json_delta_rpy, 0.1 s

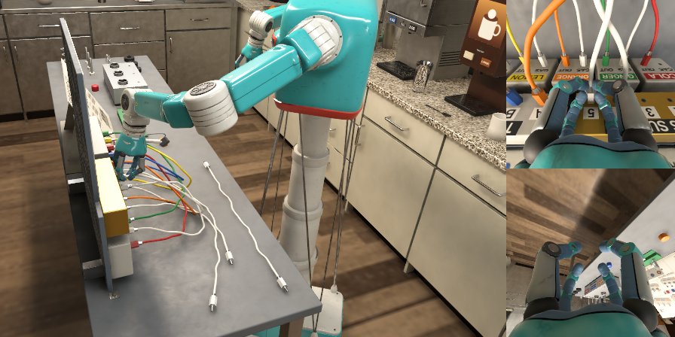R 303 -333 244, 22 -10 -97, 92 35 17, 38, tips 0 -25 123, 26 0 123, 0 26 123, -26 0 123. L 470 406 185, 16 13 -98, -97 18 -14, 13, tips 0 11 122, 11 0 122, 0 -15 123, -16 0 123. Base. Camera -42 1386 881, 14 -84 -52, -98 -21 6

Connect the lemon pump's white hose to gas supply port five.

{"left": {"position": {"x": 0.8, "y": 0.6, "z": 0.8}, "grip": 0.00}}
